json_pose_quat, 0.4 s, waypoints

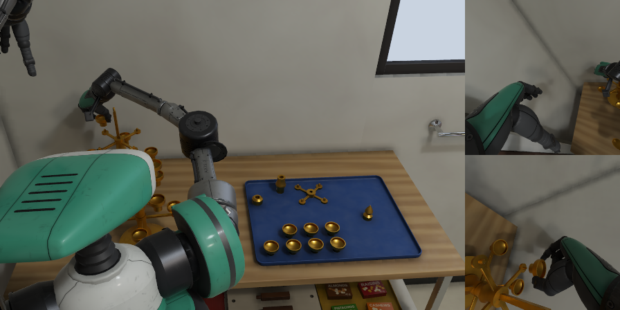R 763 -224 233, 29 -37 -88, 80 60 0, 22, tips 16 22 124, 15 72 125, 7 45 64, -10 43 56, -22 42 51. L 478 -5 586, 11 3 -99, -95 -28 -12, 96, tips 15 12 123, 21 -106 124, 4 -106 125, -13 -107 122, -28 -104 102. Base. Camera -484 89 967, 68 -44 -58, -54 -84 1
{"right": {"position": [0.763, -0.224, 0.233], "rotation": [0.218, 0.432, 0.869, -0.107], "gripper": 0.022, "thumb": [0.016, 0.022, 0.124], "index": [0.015, 0.072, 0.125], "middle": [0.007, 0.045, 0.064], "ring": [-0.010, 0.043, 0.056], "little": [-0.022, 0.042, 0.051]}, "left": {"position": [0.478, -0.005, 0.586], "rotation": [0.047, -0.800, 0.597, -0.034], "gripper": 0.096, "thumb": [0.015, 0.012, 0.123], "index": [0.021, -0.106, 0.124], "middle": [0.004, -0.106, 0.125], "ring": [-0.013, -0.107, 0.122], "little": [-0.028, -0.104, 0.102]}, "base": [0.000, 0.000, 0.000]}

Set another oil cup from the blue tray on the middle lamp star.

{"right": {"position": [0.764, -0.225, 0.225], "rotation": [0.218, 0.431, 0.869, -0.110], "gripper": 0.006, "thumb": [0.017, 0.041, 0.120], "index": [0.018, 0.053, 0.120], "little": [-0.022, 0.042, 0.052]}, "left": {"position": [0.478, -0.004, 0.586]}}
